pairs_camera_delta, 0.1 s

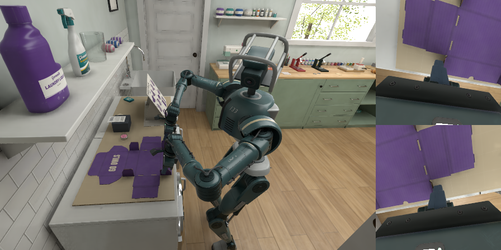R -144 90 1205, -30 81 50, -8 -54 83, 0. L -123 238 984, -30 80 51, -8 -56 83, 0. Base. Camera 1671, 4 -83 -55

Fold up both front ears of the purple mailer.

R: position x=+1 y=+12 z=-16 rotation rx=-0.5 ry=+0.1 rz=-0.1 grip=+1 | L: position x=-2 y=-9 z=+17 rotation rx=+0.4 ry=-0.1 rz=+0.1 | base forward=+0 left=+0 turn_left=+0.0
